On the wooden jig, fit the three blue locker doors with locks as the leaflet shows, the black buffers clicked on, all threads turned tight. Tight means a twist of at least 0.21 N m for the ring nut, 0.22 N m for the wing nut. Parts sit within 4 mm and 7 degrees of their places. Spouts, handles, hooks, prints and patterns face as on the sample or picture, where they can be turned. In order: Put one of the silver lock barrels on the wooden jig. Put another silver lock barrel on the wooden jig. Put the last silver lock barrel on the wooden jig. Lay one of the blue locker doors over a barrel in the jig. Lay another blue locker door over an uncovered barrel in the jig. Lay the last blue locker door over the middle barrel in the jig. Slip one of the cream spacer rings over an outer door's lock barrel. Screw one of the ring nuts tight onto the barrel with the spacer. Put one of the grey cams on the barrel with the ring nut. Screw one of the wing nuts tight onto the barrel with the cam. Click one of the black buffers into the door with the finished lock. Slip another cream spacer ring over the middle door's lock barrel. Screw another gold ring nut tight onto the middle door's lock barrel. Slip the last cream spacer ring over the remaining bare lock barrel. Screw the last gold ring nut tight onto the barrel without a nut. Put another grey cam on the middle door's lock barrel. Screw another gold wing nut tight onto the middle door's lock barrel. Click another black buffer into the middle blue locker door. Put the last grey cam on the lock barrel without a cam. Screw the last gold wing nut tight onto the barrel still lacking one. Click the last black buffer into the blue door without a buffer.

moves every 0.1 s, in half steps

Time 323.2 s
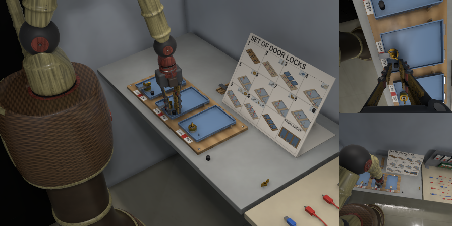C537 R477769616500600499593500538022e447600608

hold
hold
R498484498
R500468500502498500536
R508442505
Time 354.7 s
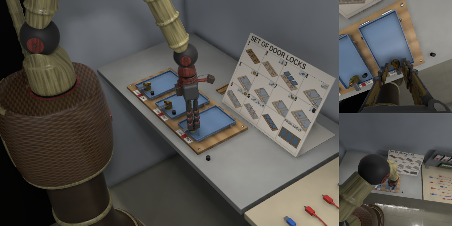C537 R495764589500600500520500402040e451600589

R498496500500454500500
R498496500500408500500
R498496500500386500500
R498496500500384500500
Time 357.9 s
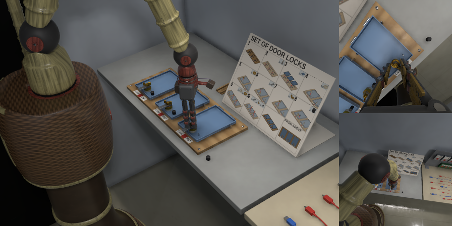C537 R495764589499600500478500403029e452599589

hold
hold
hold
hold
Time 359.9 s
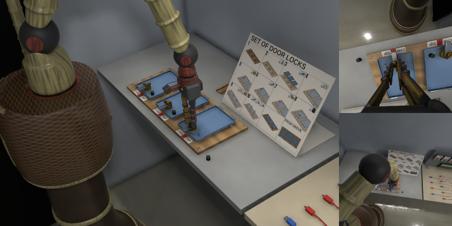C537 R495764589499600500471500596011e452600589

R496498500500616500500
R496498500500616500500
R496498500500616500500
R496498500500616500500
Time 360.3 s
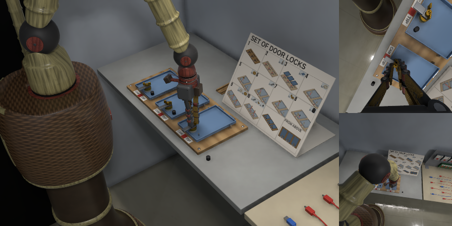C537 R495764589499600500552500586011e452599589

R496498502500616500500
R496498502500616500500
R498498502500616500500
R498498502500616500500
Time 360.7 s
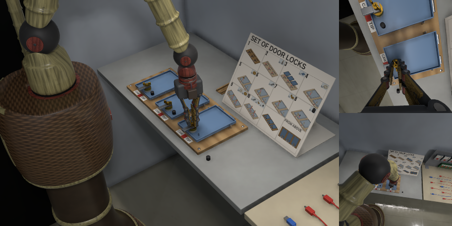C537 R495764589499600500598501519011e452599589

R498498502500616500500
R498498502500616500500
R498498502500616500500
R498498502500616500525
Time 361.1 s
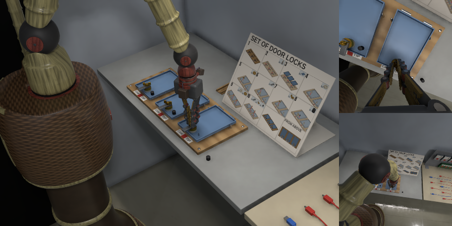C537 R495764589499600500580501440011e452600589

R498498502500616500500
R498498500500608500529
R498498500500570500500
R498498500500528500500
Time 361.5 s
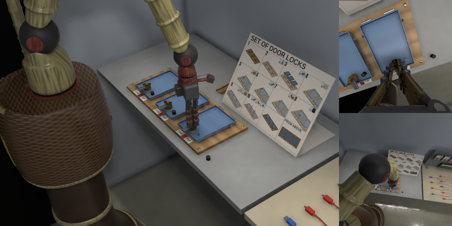C537 R495765589499600500521500402015e452600589

hold
hold
hold
hold
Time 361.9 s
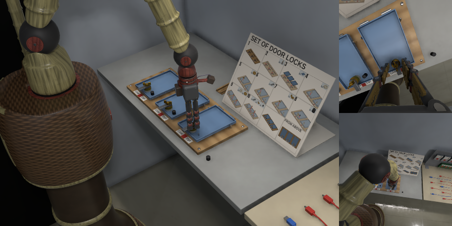C537 R495765589499600500519500402040e452600589

hold
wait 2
R498496500500454498500
R500496500500406498500
R498496498500386500500
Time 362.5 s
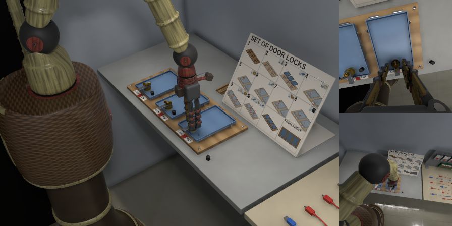C537 R495764589500600500549500413040e452600589

R498496498500386500500
R498496500500384500500
R498496500500384500500
R498498500500384500500
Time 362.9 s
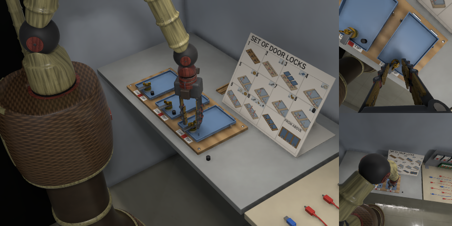C537 R495764589500600500595500468040e452599589

R498498500500384500500
R498496500500384500500
R498496500500384498500
R498496500500384498500
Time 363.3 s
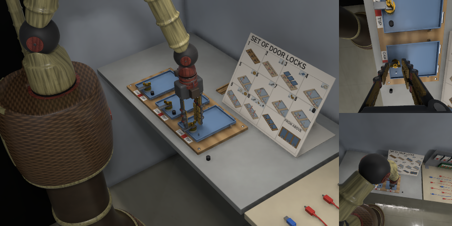C537 R495764589500600500582500558040e452599589

R496498500498384500500
R498498500498384500500
R498498500500386500500
R498496500500386500500
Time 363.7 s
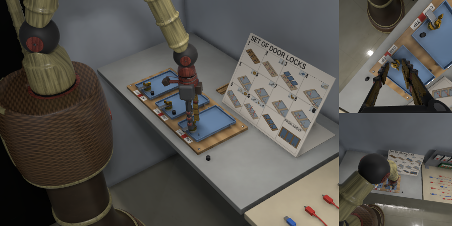C537 R495764589500600500512500599040e452600589

R498496498500384500500
R498496500500384500500
R498498500500384500500
R498498500500384498500
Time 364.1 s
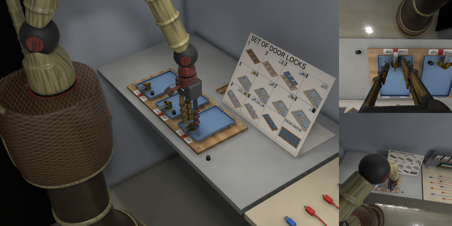C537 R495764589499600500434499575040e452600589

R498496500500384498500
R498496500498384500500
R498498500498384500500
R498498500500384500500
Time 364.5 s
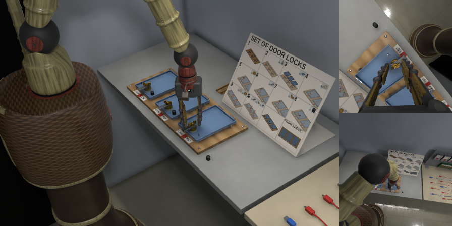C537 R495764589499600500400499501040e452600589

R498496500500386500500
R498496500500386500500
R498496500500384498467
R498496500500384498500
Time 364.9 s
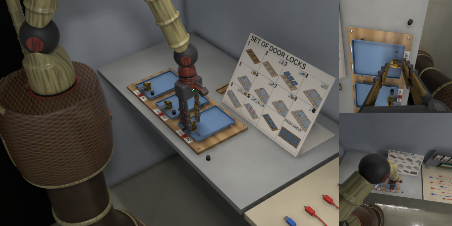C537 R495764589500600500432500426040e452600589

R498496500500392500460
R498498500500430500500
hold
hold
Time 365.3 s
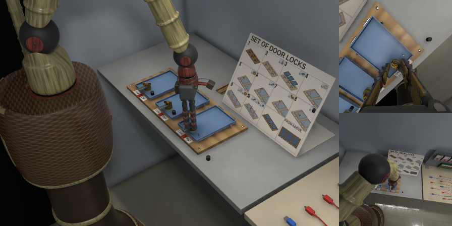C537 R495764589500600500478500402033e452600589

hold
hold
hold
hold
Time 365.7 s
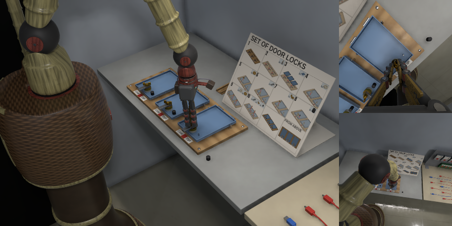C537 R495765589500600500478500403012e452600589

hold
R498496498500500500500
R498496500500508500500
R498496500500546500500
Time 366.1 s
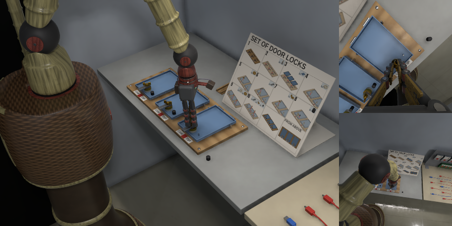C537 R495765589500600500476500403011e452600589

R498496500500588500500
R500496500500612500500
R500496500500616500500
R498496500500616500500
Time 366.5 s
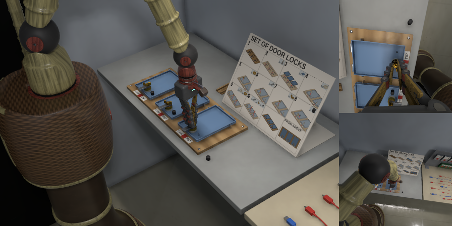C537 R495765589500600500418500443011e452600589

R498496500500616500500
R498496500500616500500
R498496498502616500500
R498496498502616500500
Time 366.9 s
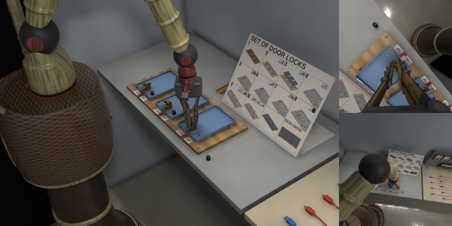C537 R495765589500600500403500523011e452600589

R498496500500616500500
R498496500500616500500
R498496500502616500500
R498496500502616500500
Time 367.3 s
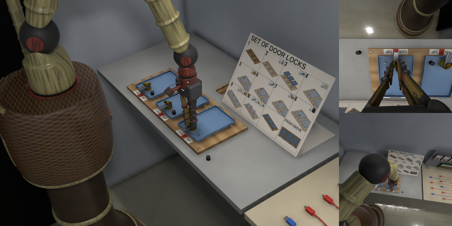C537 R495765589499600500452500588011e452600589

R498496500500616500500
R496496500500616500500
R496496500502616498500
R496496500502616498500
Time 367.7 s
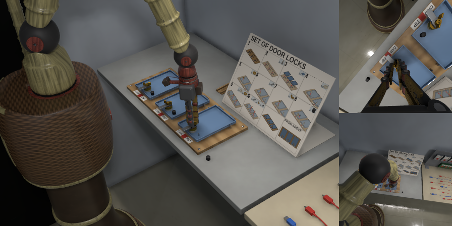C537 R495765589499600500523501597011e452600589

R498496500500616500500
R498496502500616500500
R498496502500616498500
R498496502500616498500
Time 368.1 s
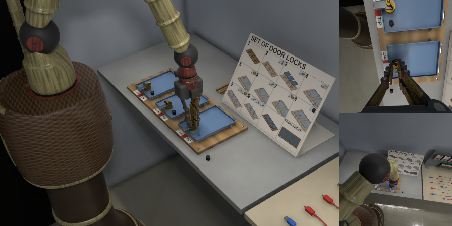C537 R495765589499600500592501539011e452600589

R498496502500616498500
R498496502500616498500
R498496502500616498500
R498496500500616498500
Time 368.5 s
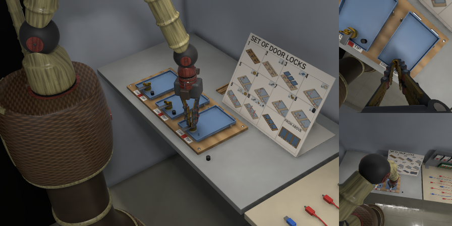C537 R495765589499600500591501458011e452600589

R498496500500616498525
R500496500500616500500
R500496500500608500529
R498496500500570498500
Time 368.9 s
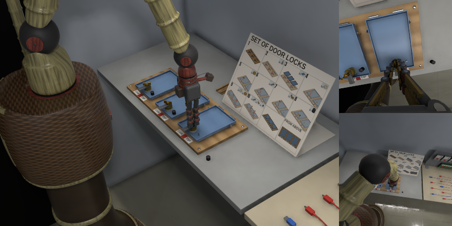C537 R495765589499600500531501405011e452600589

hold
R498496500500504500500
hold
hold
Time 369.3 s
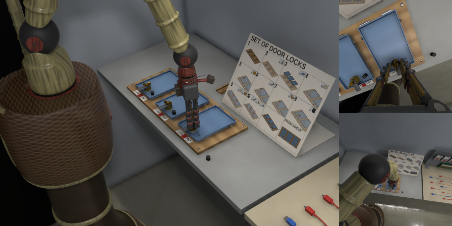C537 R495765589500600500519501402035e452600589

R498498500
hold
hold
hold
R498496500500458500500
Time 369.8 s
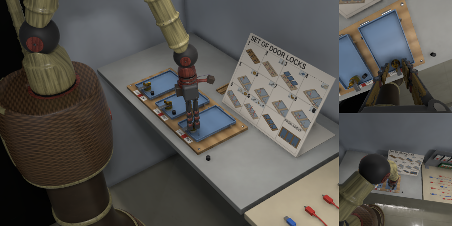C537 R495765589500600500519500402040e452600589

R498496498498414500500
R498496498498394500500
R498496500500392500500
R498496500500392500500
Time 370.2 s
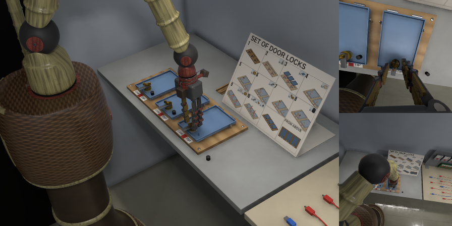C537 R495765589499600500577500436040e452600589

R498498500500392500500
R498498500500394500500
R498498500500394500500
R498496500500392500500
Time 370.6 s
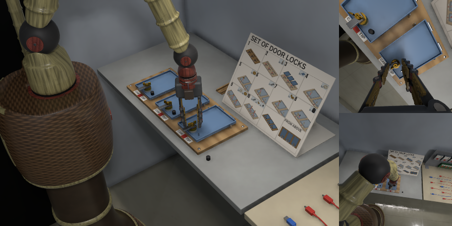C537 R495765589500600500600500508040e452600589

R498496500500392500500
R498496500500394500500
R498496500500394500467
R498498500500392500500
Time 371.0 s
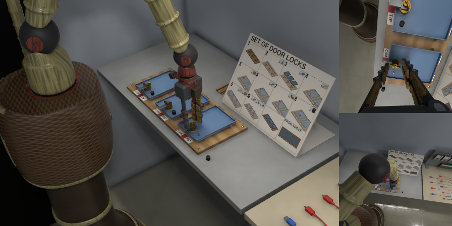C537 R495765589500600500565500576040e452600589

R498498500500400500460
R498496498500436500500
hold
R498496500500496500500
